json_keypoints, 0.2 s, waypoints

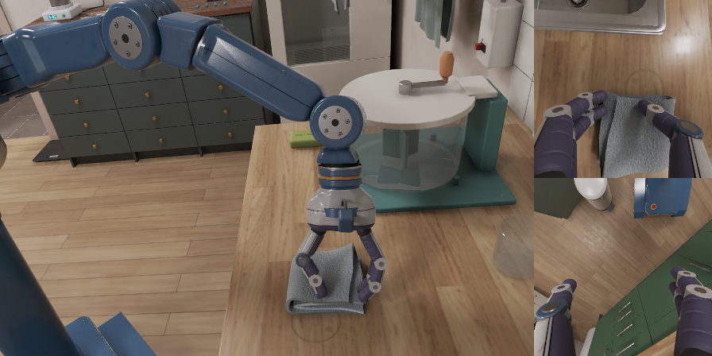R 521 -384 203, 1 0 -100, -1 100 0, 126, tips 0 -75 146, 12 74 147, -12 74 147. L 724 384 35, 27 -33 -90, -73 -68 4, 41, tips 0 29 145, 12 -29 146, -12 -29 146. Camera 1020 59 527, -66 50 -55, 66 74 -13
{"right": {"points": [520.8, -384.2, 323.1, 522.4, -457.1, 203.0, 520.5, -311.0, 203.1], "thumb": [0.0, -74.9, 145.6], "index": [11.5, 73.6, 146.7], "middle": [-11.5, 73.6, 146.7]}, "left": {"points": [691.9, 424.1, 143.4, 701.3, 363.1, 36.0, 746.1, 404.7, 33.7], "thumb": [0.0, 28.9, 144.8], "index": [11.5, -29.5, 146.3], "middle": [-11.5, -29.2, 146.1]}}

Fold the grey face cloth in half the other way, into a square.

{"right": {"points": [521.0, -384.1, 322.9, 522.5, -457.0, 202.9, 520.6, -311.0, 203.0]}, "left": {"points": [693.9, 425.6, 143.2, 706.1, 366.8, 35.9, 745.4, 403.7, 33.7], "thumb": [0.0, 24.9, 144.8], "index": [11.5, -25.9, 146.3], "middle": [-11.5, -25.2, 146.1]}}
